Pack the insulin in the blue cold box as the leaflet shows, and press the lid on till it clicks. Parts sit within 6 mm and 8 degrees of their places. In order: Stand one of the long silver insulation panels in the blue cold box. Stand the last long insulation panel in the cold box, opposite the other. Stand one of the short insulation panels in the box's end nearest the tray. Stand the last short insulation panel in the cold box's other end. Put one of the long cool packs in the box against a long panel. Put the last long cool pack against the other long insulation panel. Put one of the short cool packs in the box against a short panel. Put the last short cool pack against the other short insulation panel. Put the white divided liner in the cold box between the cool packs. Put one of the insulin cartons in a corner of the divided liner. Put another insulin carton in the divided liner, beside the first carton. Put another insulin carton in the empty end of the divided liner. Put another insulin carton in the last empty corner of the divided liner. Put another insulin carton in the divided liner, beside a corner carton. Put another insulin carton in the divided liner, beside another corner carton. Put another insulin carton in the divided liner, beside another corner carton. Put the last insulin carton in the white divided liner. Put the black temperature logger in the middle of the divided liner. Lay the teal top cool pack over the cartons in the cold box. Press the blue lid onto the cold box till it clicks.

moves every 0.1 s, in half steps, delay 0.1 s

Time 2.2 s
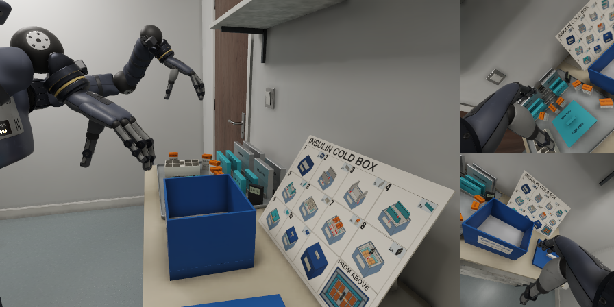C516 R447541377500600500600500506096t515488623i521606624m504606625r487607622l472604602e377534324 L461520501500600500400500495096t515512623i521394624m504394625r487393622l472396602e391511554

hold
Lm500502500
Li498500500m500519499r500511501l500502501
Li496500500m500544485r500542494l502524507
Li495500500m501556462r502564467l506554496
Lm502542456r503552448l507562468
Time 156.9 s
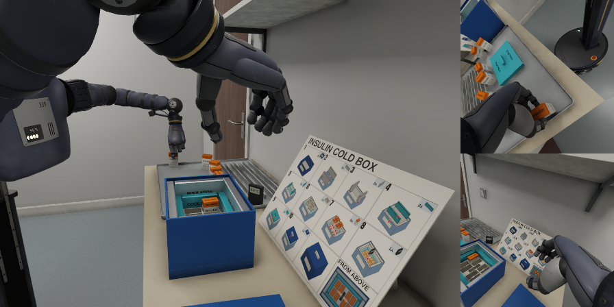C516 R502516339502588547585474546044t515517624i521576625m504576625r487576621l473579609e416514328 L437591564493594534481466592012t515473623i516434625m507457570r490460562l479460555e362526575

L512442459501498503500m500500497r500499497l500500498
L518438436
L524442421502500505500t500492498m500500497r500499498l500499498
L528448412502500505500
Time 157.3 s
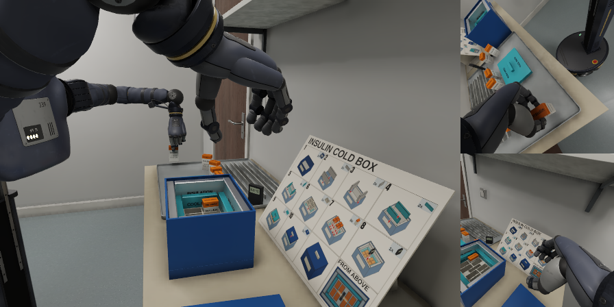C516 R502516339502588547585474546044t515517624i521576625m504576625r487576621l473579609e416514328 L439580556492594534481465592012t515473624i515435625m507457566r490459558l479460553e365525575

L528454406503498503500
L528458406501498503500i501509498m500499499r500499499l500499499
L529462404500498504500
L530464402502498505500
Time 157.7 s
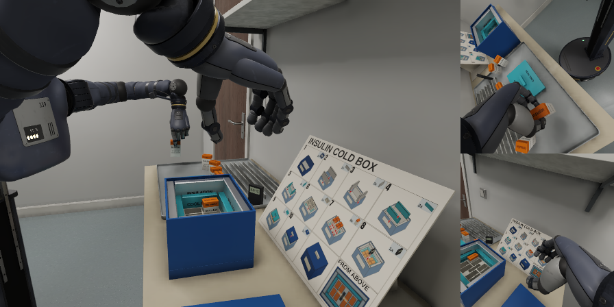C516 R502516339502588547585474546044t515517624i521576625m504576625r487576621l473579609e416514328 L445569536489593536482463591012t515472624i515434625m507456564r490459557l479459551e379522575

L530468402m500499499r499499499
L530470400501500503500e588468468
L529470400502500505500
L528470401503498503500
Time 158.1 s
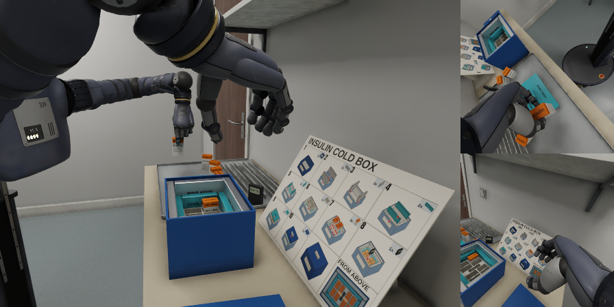C516 R503516339502588547585474546044t515517624i521576625m504576625r487576621l473579609e416514328 L452562514486592537482461590012t515472624i515434625m507455563r490458556l478458551e399517570

L530474400501498503500
L530476400500498504500
L530476400500498504500e578466432
L530478400501500503500
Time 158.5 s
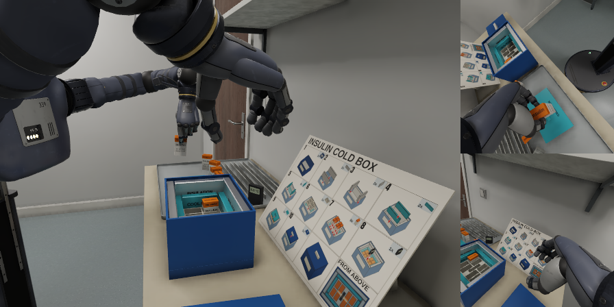C516 R502516339502588547585474546044t515517624i521576625m504576625r487576621l473579609e416514328 L459556492482590539482458589012t515472624i515434625m507455562r490458556l478458551e419510558

L529478398503500503500
L529480398503498503500
L531484398501498503500
L530488400501498503500e550480406
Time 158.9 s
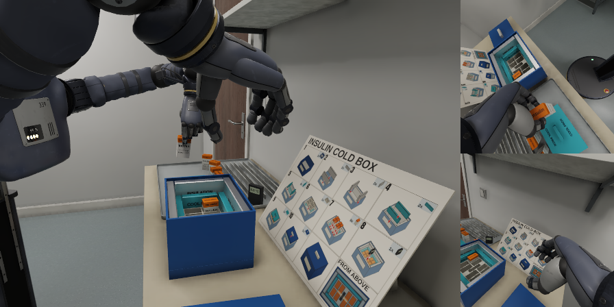C516 R502516339502588547585474546044t515517624i521576625m504576625r487576621l473579609e416514328 L466551469479589541483456588012t515472624i515434625m507455562r490458556l478458551e435504539

L529492398501498503500e543482401
L529498398501500503500e538492397
L529508400503500503500e533502395
L529514404503498503500e526508394
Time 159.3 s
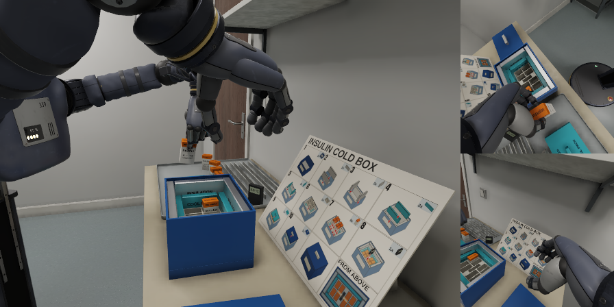C516 R502516339502588547585474546044t515517624i521576625m504576625r487576621l473579609e416514328 L472549446476588542484454587012t515472624i515434625m507455562r490458556l478458551e445501517

L525526413501498503500e518516406
L521540429499500502500e512522421
L515552450500500500500
L511558468500500500500
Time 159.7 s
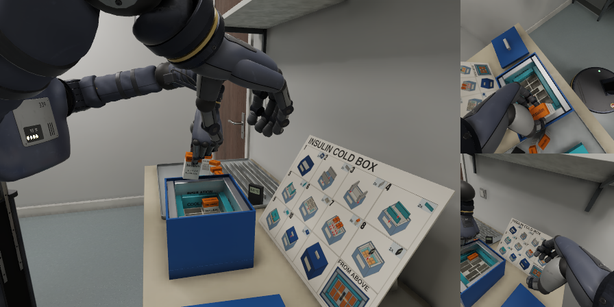C516 R502517339502588547585474546044t515517624i521576625m504576625r487576621l473579609e416514328 L478555427473586543484452586012t515472624i515434625m507455562r490458556l478458551e449504496

L507548483
L502530494
L500514500
hold
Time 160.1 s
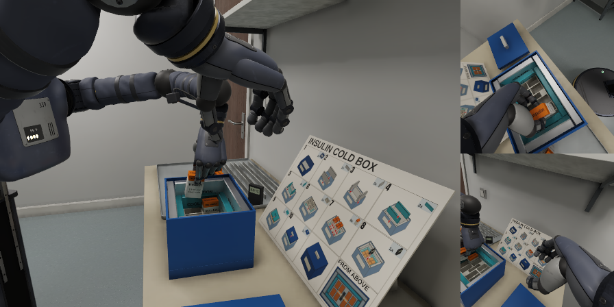C516 R503516339502588547585474546044t515517624i521576625m504576625r487576621l473579609e416514328 L480565422473586543484452586012t515472624i515434625m507455562r490458556l478458551e450510490

hold
hold
hold
L500514496504498501500
L500530494507496503500
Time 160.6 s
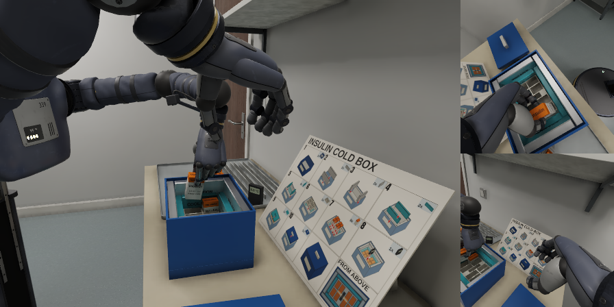C516 R502516339502588547585474546044t515517624i521576625m504576625r487576621l473579609e416514328 L480566422473586543484452586012t515472624i515434625m507455562r490458556l478458551e451510490

L499534497505496504500
L497530503
L498520506
L499512504
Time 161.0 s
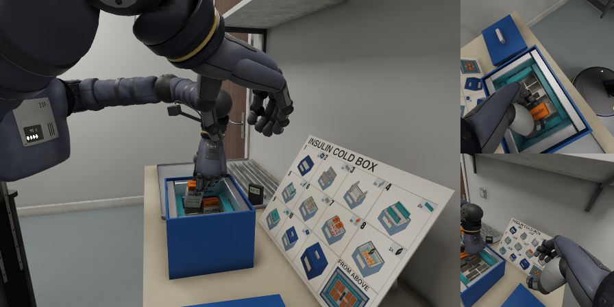C516 R503516339502588547585474546044t515517624i521576625m504576625r487576621l473579609e416514328 L479572422470584545483449584012t515472624i515434625m507455562r490458556l478458551e451514488

L502510501
L504510495
L507510494
L505510498499500497500e499496497
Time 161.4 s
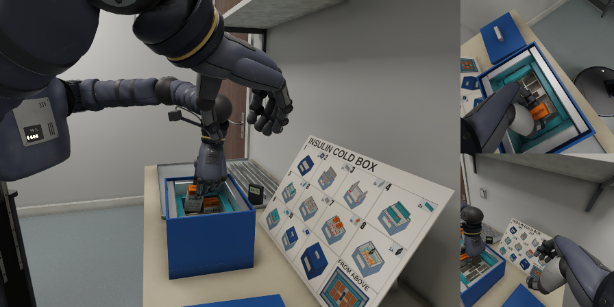C516 R502516339502588547585474546044t515517624i521576625m504576625r487576621l473579609e416514328 L480575422470584545483449584012t515472624i515434625m507455562r490458556l478458551e451515488

L499510504495500491500
L490506509488500487500
hold
L496500505
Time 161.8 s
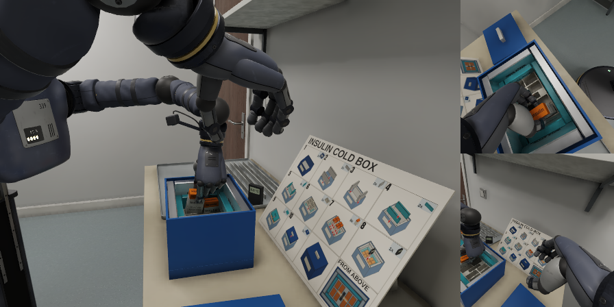C516 R502516339502588547585474546044t515517624i521576625m504576625r487576621l473579609e416514328 L480577422475587542481453586012t515472624i515435625m507455562r490458556l478458551e451514492

hold
L501500498500500500500
L499502502497500497500
L491508512487500489500
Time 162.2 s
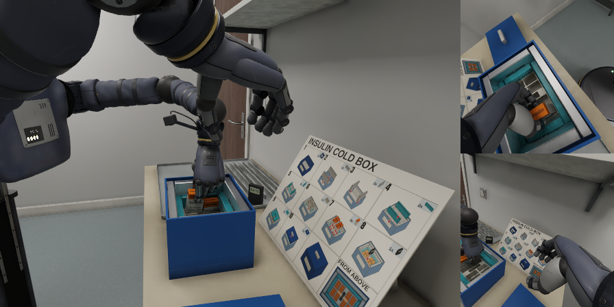C516 R503516339502588547585474546044t515517624i521576625m504576625r487576621l473579609e416514328 L479577422476588541480455587012t515472624i515435625m507455562r490458556l478458551e451514493

L482512519480500479500
L482514519480500479500
L487514512485500483500t501494499i501507498
L493510506490500492500t500498500i500502500
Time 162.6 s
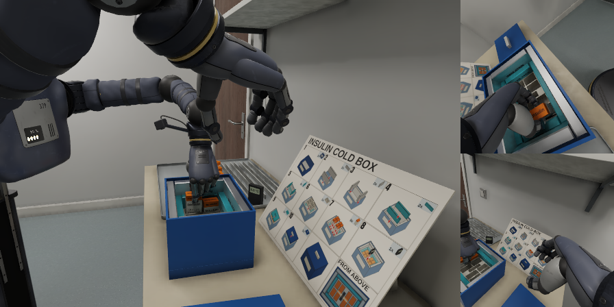C516 R502516340502588547585474546044t515517624i521576625m504576625r487576621l473579609e416514328 L477580425489595528475470592012t515472624i515435625m507455562r490458556l478458551e450515508

Lt500501500i500499500
L501500498500500500500t500502500i500498500
hold
hold
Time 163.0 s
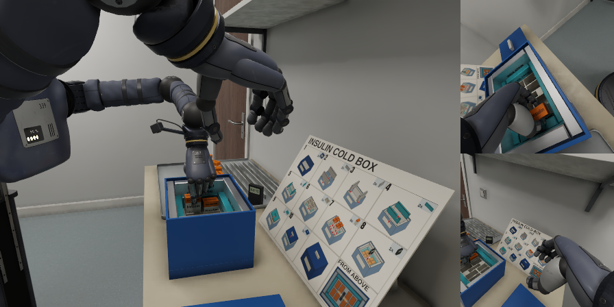C516 R503516339502588547585474546044t515517624i521576625m504576625r487576621l473579609e416514328 L476581425491596526474473593015t515474624i515433625m507455562r490458556l478458551e449515509

Li500499500m500501502r500501501l500501501
Li500498500m500501505r500500503l500502504
L499496502t500501500m500502507r500501504l500501503
L501476503m500501507r500501507l501501505
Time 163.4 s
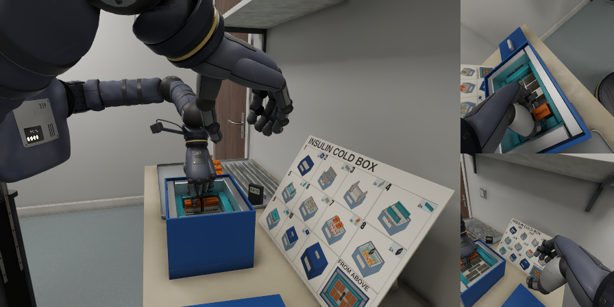C516 R502516339502588547585474546044t515517624i521576625m504576625r487576621l473579609e416514328 L476581425491596526474473593016t515475624i515432625m507456564r490458557l478459552e449515509

L502454507496498499500t500504500i500497500m499500506l501501504
L506436524491494494500m499500502r500501505l501501504
L512428541487488490500m500500502r500500502e480468561
L519438557482484486500i500499500m500500502r500500502l500500502e470474581
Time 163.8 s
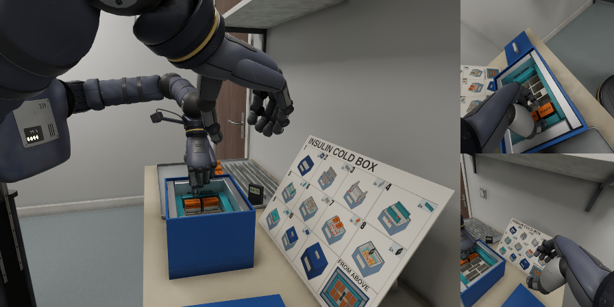C516 R503516339502588547585474546044t515517624i521576625m504576625r487576621l473579609e416514328 L477573427492597523472476593020t515477624i515428625m506457572r490459564l479461558e448512514

L521458566479482483500r500500501e461488594
L522478571477482482500
L522490569478482480500
L522504569478482479500
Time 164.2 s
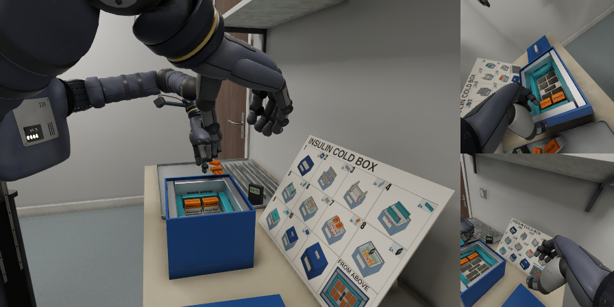C516 R502516339502588547585474546044t515517624i521576625m504576625r487576621l473579609e416514328 L482562441503600507458495591021t515478624i515427625m506457574r490460566l478461559e440509533

L521518566478482479500
L517540560481482482500
L514560551485486483500
L510572534492492488500e476536527
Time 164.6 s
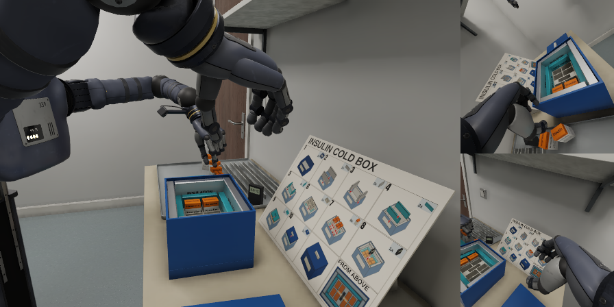C516 R502516339502588547585474546044t515517624i521576625m504576625r487576621l473579609e416514328 L487566454518598492446517583021t515479624i515427625m506457574r490460566l478461560e429516549

Re498500499 L506574517496494494500e489532511
L503556508497496497500e497528501
L501532503
L500512500
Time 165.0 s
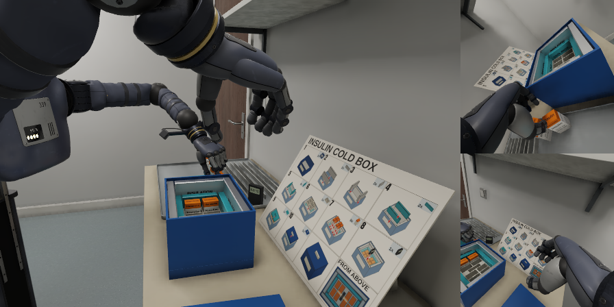C516 R503516339502588547585474546044t515517624i521576625m504576625r487576621l473579609e416514328 L489581459525596488444524579021t515479624i515427625m506457574r490460566l478461560e426523553

hold
L500500500
hold
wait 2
L499516502
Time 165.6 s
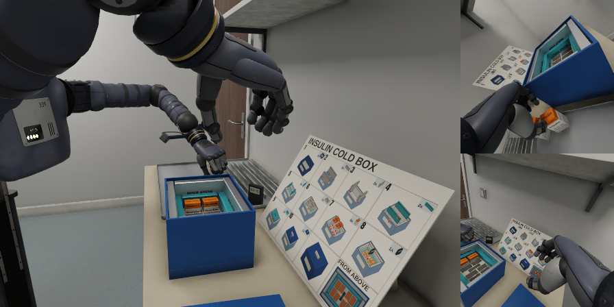C516 R502516339502588547585474546044t515517624i521576625m504576625r487576621l473579609e416514328 L489583460525596488444524579021t515479624i515427625m506457574r490460566l478461560e426524553

L499534502t500497500i500503500
L499538502t500498500
L500532500t501493499i501507499m500500498r500500498l501500498
L500518500t500501500i500501500m500500501r500500501l501500500
